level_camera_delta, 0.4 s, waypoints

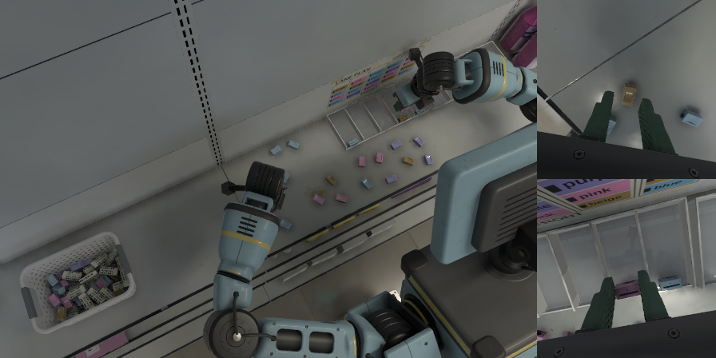R 383 1080 605, -8 99 15, 89 0 46, 28. L 2 1084 310, 0 100 1, 31 -1 95, 31. Base. Camera 2136, 1 94 34, 100 -1 0

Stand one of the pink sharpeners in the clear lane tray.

R499525499500500500495 L508527503500501500500 B500500500
